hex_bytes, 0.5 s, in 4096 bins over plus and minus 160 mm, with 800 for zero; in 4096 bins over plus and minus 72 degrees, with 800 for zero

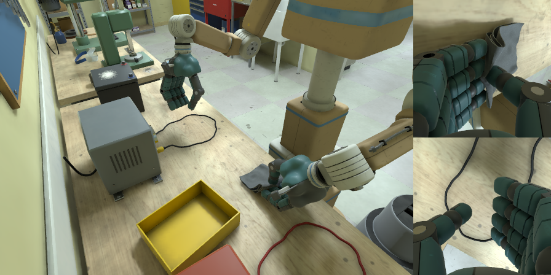R -109 472 808, -5 96 -26, -87 9 49, 30, tips 0 -29 180, 43 26 183, 14 26 183, -14 26 183, -43 26 183. L 180 576 471, -29 81 51, -40 -59 70, 0, tips 0 19 180, 43 -4 184, 14 -4 184, -14 -4 184, -43 -4 184. Camera 1514, -3 63 78, 100 6 0

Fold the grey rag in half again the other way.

800800800800800800CE88008008008008008008008008008008008008008008007FB74F77A931802801CE58008EE8228006D980A8006DF80D8006C580C8006D980B
